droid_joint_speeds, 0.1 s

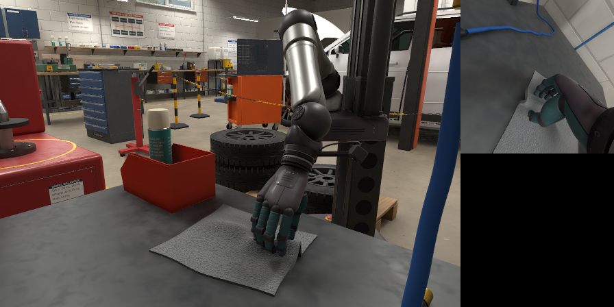R joints -59 65 23 65 114 -30 -122, 314 650 33, 5 -6 -100, 56 83 -2, 38, tips 15 22 124, 21 73 125, 4 76 125, -13 78 122, -27 80 109. Torso joints 481. Camera 430 1182 346, -3 -97 -26, -100 3 0

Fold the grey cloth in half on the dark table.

[-0.03, 0.07, -0.04, -0.03, -0.06, 0.04, 0.07, 0.52, 0.000, 0.000, 0.000, 0.000, 0.000, 0.000, 0.000, 0.000, 0.000, 0.000, 0.000, 0.000, 0.000, 0.000, 0.000, 0.000]
